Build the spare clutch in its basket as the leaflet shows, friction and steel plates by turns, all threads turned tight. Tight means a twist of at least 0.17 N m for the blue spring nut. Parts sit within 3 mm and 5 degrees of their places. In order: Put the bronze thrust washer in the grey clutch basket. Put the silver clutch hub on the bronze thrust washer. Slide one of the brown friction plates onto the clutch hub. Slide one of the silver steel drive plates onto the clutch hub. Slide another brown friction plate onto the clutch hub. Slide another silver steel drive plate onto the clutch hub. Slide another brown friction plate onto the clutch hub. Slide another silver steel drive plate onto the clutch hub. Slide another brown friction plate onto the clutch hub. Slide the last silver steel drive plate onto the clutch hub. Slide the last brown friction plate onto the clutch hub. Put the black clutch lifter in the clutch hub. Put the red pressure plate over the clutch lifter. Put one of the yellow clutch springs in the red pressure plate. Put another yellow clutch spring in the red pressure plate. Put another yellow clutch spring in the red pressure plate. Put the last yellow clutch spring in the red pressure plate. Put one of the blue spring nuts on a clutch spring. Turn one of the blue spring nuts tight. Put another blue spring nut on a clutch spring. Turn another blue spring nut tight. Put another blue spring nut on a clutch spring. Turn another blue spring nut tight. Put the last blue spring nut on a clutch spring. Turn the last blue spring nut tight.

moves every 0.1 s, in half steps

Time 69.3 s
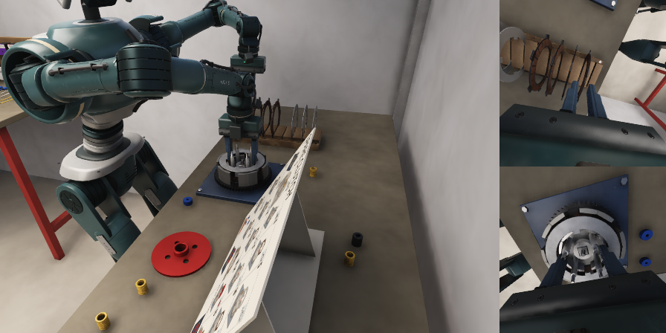C532 R494618448500600500595500470061e457538388 L498596520497600498403497523017e471536589

L501536523505522491500
L501536511
R500500500 L500530503501502499500
L500520500
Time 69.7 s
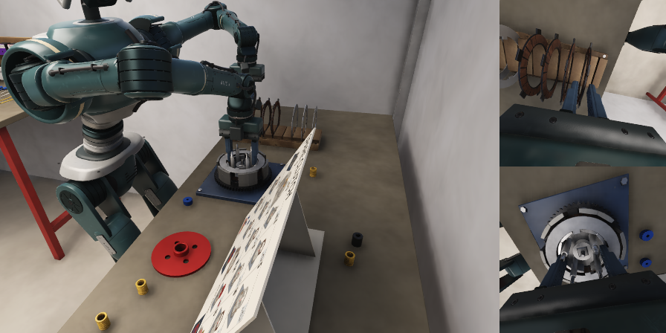C532 R494618448501600500595499470061e457538388 L498603523500600500404500529017e470539591

L499512499
hold
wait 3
R501498501
hold
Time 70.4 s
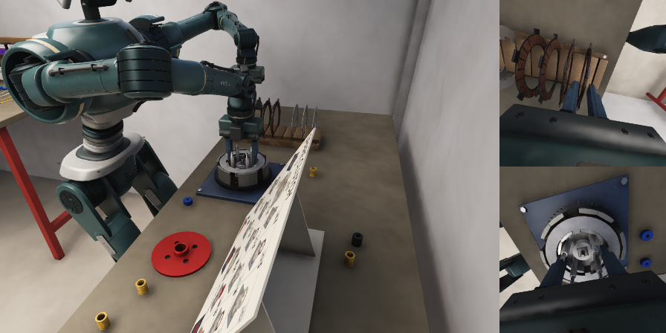C532 R494618448501600500595499470061e457539388 L498604522500600500404500529017e470539591

hold
hold
R500500500500500500490 L500500500500500500483
hold
hold
